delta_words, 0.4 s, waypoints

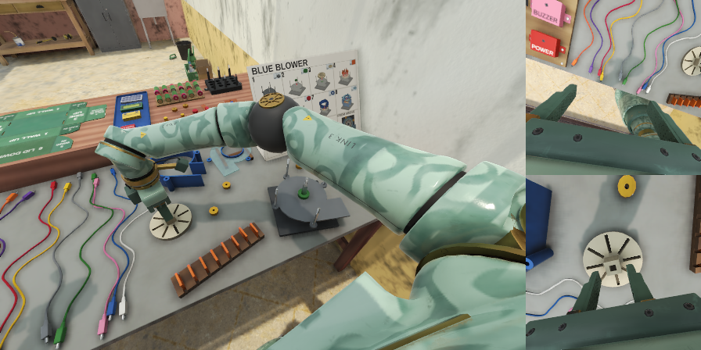R -260 459 301, 0 100 0, 61 0 -79, 41. L -488 231 59, 0 100 0, 86 0 52, 110. Base. Head -31 47. Camera 523, 0 73 68, 100 0 0

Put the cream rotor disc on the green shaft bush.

R down 38 away 1 tipaway 0 L right 0 B500500500 E500500
